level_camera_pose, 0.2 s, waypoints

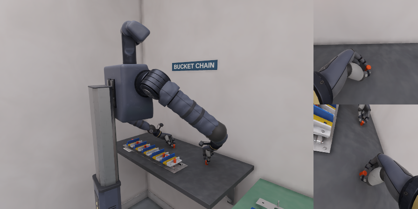R 319 592 1124, -1 100 3, -21 -3 98, 5, tips 16 32 124, 16 59 125, 7 45 63, -10 43 56, -22 42 51. L 121 591 1398, 50 74 -44, -66 0 -75, 5, tips 15 -34 124, 16 -62 125, 6 -45 64, -10 -42 57, -22 -42 52. Base. Camera 617, 0 18 98, 100 2 0
R580648531499600503479497598005t500500500i500500500m500500500r500500500l500500500 L530648599550574456434500425005t500500500i500500500m500500500r500500500l500500500 B500500500

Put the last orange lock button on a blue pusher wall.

R580648531499600503479497598000t501514496i502485494 L530649600550574456434500425000t501493498i501507498
